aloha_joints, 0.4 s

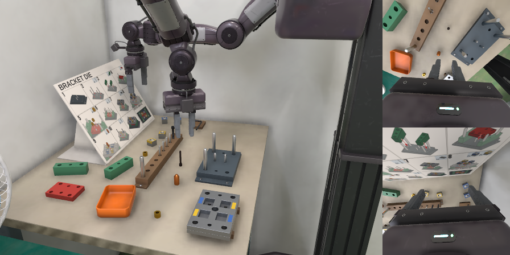R joints 42 0 0 52 -1 -94 1, 650 -225 188, 0 0 -100, 0 -100 0, 110. L joints 86 25 -119 109 -61 -13 111, 364 83 156, 0 -1 -100, -86 -50 0, 28. Torso joints 885. Camera 108 883 531, 26 -88 -39, -96 -28 -1
[1.494, 0.441, -2.075, 1.894, -1.070, -0.236, 1.938, 0.25, 0.728, 0.001, 0.003, 0.911, -0.018, -1.637, 0.015, 1.00, 0.885]

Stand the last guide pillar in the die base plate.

[1.531, 0.488, -2.109, 1.665, -1.011, -0.090, 1.689, 0.25, 0.726, 0.001, 0.002, 0.918, -0.018, -1.641, 0.016, 1.00, 0.884]
